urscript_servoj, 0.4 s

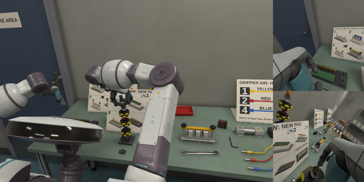R joints 160 11 -109 89 -80 115 -38, 727 9 260, 3 -8 -100, 25 -97 9, 2, tips 20 42 134, 28 74 137, 9 55 79. L joints 148 76 -85 123 73 -90 92, 671 372 279, 24 -27 -93, -75 -66 0, 15, tips 24 -33 133, 26 -83 136, 9 -54 93. Torso joints 298. Base. Camera -213 -333 798, 88 24 -41, 23 -97 -6
servoj([2.7981, 0.1890, -1.8990, 1.5571, -1.4005, 2.0133, -0.6677]) # right
rq_move(250) # right
set_thumb([0.020, 0.042, 0.134]) # right
set_index([0.028, 0.074, 0.137]) # right
set_middle([0.009, 0.055, 0.079]) # right
servoj([2.5902, 1.3261, -1.4786, 2.1444, 1.2712, -1.5774, 1.6130]) # left
rq_move(223) # left
set_thumb([0.024, -0.033, 0.133]) # left
set_index([0.026, -0.083, 0.136]) # left
set_middle([0.009, -0.054, 0.093]) # left
set_torso([0.298])
set_base([0.000, 0.000, 0.0000])

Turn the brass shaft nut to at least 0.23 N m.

servoj([2.7949, 0.1880, -1.8998, 1.5571, -1.3972, 2.0130, -0.6644]) # right
rq_move(233) # right
set_thumb([0.021, 0.036, 0.134]) # right
set_index([0.027, 0.081, 0.137]) # right
set_middle([0.009, 0.055, 0.081]) # right
rq_move(222) # left
set_middle([0.009, -0.054, 0.092]) # left
